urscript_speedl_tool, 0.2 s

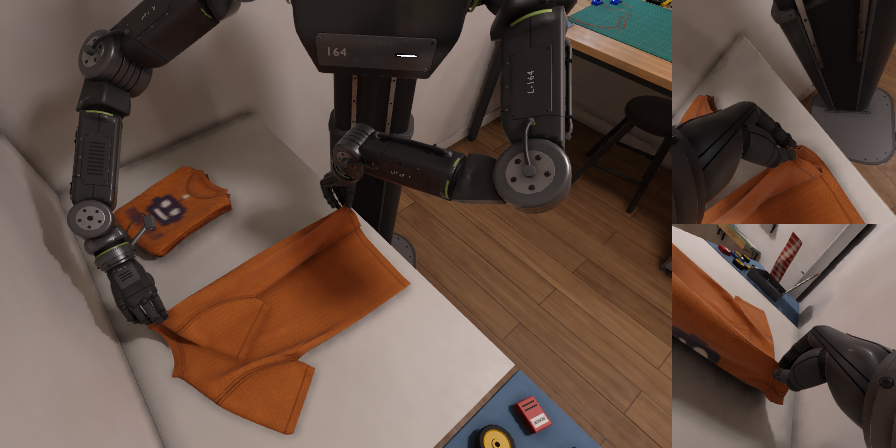R -330 655 296, 18 96 -23, 58 -29 -76, 0, tips 13 35 103, 14 49 106, 3 46 105, -11 40 103, -23 41 91. L 19 655 567, 17 96 -22, 58 -28 -76, 0, tips 11 -30 105, 19 -41 105, 7 -43 107, -11 -38 102, -23 -40 92. Base. Camera 738, -1 79 61, 100 1 0

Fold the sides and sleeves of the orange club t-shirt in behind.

speedl(in_tool([-0.001, -0.054, 0.026, -0.07, 0.00, -0.01]), a=5) # right
rq_move(255) # right
set_thumb([0.000, 0.000, 0.000]) # right
set_index([0.000, 0.000, 0.000]) # right
set_middle([0.000, 0.000, 0.000]) # right
set_ring([0.000, 0.000, 0.000]) # right
set_little([0.000, 0.000, 0.000]) # right
speedl(in_tool([0.002, -0.055, 0.026, -0.07, -0.01, 0.00]), a=5) # left
rq_move(255) # left
set_thumb([0.000, 0.000, 0.000]) # left
set_index([0.000, 0.000, 0.000]) # left
set_middle([0.000, 0.000, 0.000]) # left
set_ring([0.000, 0.000, 0.000]) # left
set_little([0.000, 0.000, 0.000]) # left
set_base([0.000, 0.000, 0.00])
